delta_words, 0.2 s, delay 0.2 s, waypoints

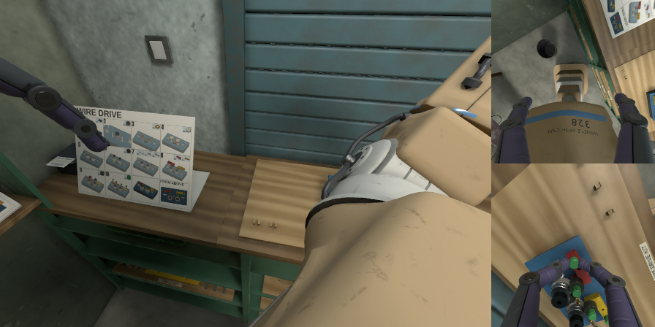R 468 455 370, 0 100 0, -72 0 -69, 10, tips 0 -12 145, 0 15 146. L -189 106 102, 0 100 0, 58 0 81, 126, tips 0 75 146, 0 -74 147. Base. Head -54 40. Camera 543, 0 65 76, 100 0 0

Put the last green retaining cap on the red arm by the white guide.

R right 1 down 3 away 1 tipaway 0 close 10t500508497i500487495 L right 0 B500500500 E500500
